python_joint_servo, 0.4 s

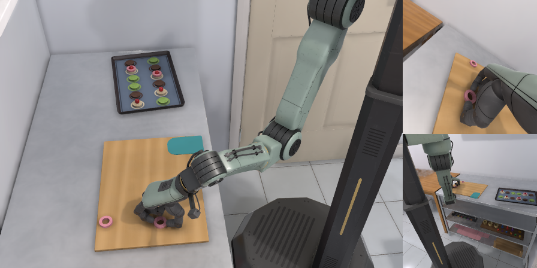R joints -75 19 98 -33 -95 51, 328 524 810, 2 1 -100, 97 25 2, 18, tips 22 29 129, 23 81 131, 8 52 87, -13 49 77. Torso joints 571. Base. Camera -112 1126 1796, 35 -66 -67, -89 -46 0
arm.servo_j([-1.304, 0.334, 1.713, -0.569, -1.656, 0.885])
arm.gripper.move(0.018)
arm.move_thumb(0.022, 0.029, 0.129)
arm.move_index(0.023, 0.081, 0.131)
arm.move_middle(0.008, 0.052, 0.087)
arm.move_ring(-0.013, 0.049, 0.077)
torso.move(0.571)
base.move(0.000, 0.000, 0.000)

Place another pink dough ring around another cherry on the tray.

arm.servo_j([-1.278, 0.336, 1.799, -0.564, -1.718, 0.818])
arm.gripper.move(0.016)
arm.move_thumb(0.022, 0.030, 0.129)
arm.move_index(0.023, 0.079, 0.130)
arm.move_middle(0.008, 0.052, 0.084)
arm.move_ring(-0.013, 0.049, 0.076)
